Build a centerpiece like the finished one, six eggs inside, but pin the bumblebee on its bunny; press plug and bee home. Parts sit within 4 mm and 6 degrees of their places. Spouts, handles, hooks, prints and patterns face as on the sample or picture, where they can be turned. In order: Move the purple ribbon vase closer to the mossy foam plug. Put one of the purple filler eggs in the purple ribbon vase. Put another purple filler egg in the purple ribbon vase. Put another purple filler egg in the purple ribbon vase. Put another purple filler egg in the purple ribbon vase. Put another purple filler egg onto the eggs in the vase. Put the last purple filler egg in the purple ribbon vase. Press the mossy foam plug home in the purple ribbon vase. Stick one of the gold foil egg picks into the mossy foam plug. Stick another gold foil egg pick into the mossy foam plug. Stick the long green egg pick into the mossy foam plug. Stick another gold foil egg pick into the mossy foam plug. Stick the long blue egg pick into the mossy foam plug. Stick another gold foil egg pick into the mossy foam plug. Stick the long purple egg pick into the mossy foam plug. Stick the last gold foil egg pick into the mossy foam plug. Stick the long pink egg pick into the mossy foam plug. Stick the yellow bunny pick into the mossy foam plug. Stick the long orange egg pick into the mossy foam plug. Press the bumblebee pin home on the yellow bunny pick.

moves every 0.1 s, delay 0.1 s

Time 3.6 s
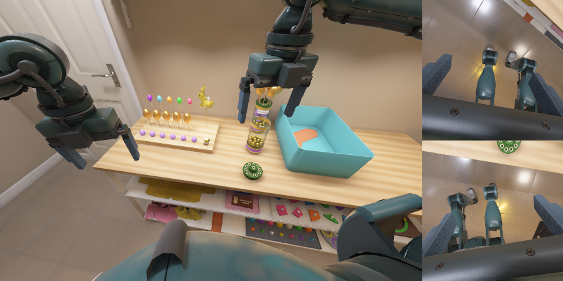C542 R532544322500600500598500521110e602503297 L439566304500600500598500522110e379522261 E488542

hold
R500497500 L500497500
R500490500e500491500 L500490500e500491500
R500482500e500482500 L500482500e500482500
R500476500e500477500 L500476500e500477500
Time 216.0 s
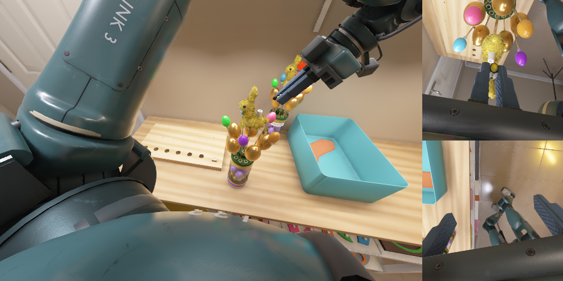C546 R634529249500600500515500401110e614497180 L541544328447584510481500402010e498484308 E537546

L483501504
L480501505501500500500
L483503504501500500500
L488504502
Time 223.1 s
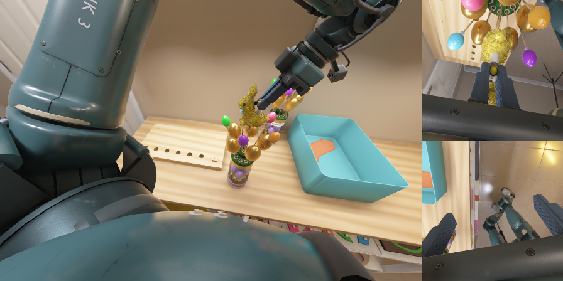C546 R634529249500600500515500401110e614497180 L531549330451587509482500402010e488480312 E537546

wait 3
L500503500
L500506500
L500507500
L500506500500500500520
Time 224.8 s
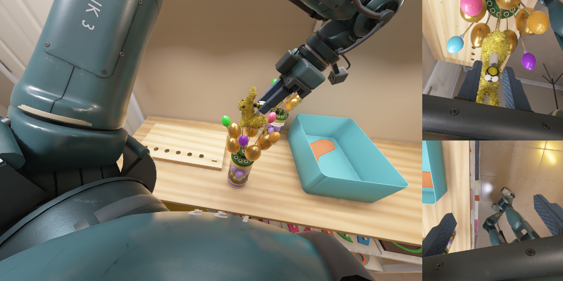C546 R634529249500600500515500401110e614497180 L533550329451587509482500402030e489481312 E537546

L534494493500500500540
L542496492500500500540
L544497491500500500540
L541497492500500500540
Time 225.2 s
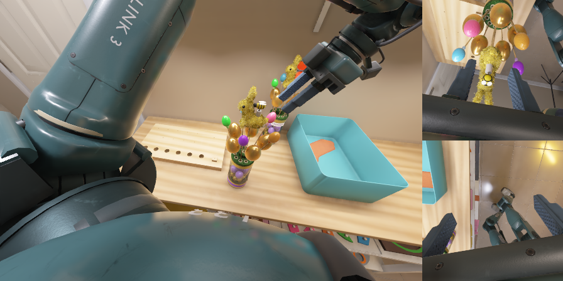C546 R634529249500600500515500401110e614497180 L547547327451587509482500402051e501487308 E537546

L530497494500500500540
L518498496500500499540
L508499499500500499532e506508500
L502500500e501504503
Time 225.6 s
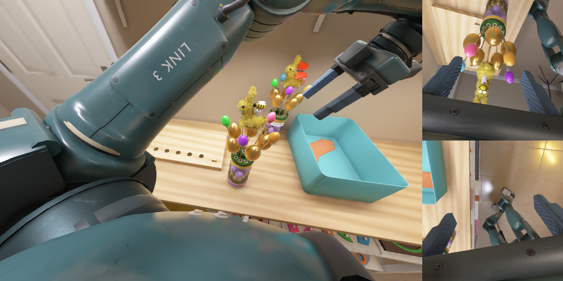C546 R634529249500600500515500401110e613497180 L560546324451587509482500402087e514496303 E537546

hold
hold
hold
hold
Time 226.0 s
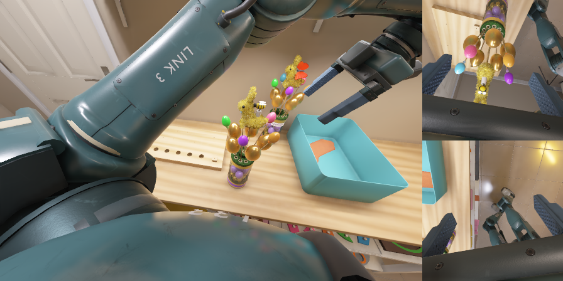C546 R634530249500600500515500401110e614497180 L561546324451587509482500402110e515497304 E537546

hold
hold
hold
hold
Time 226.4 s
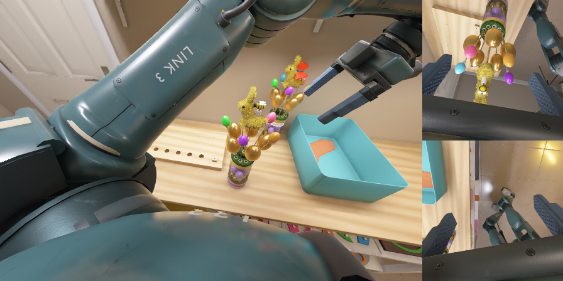C546 R634530249500600500515500401110e614497180 L561546324451587509482500402110e514497304 E537546

hold
hold
hold
hold
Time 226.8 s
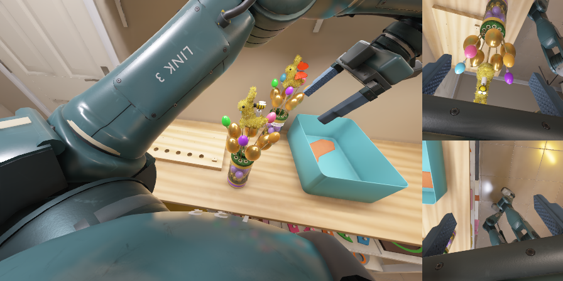C546 R634530249500600500515500401110e614497180 L561546324451587509482500402110e514497304 E537546

done
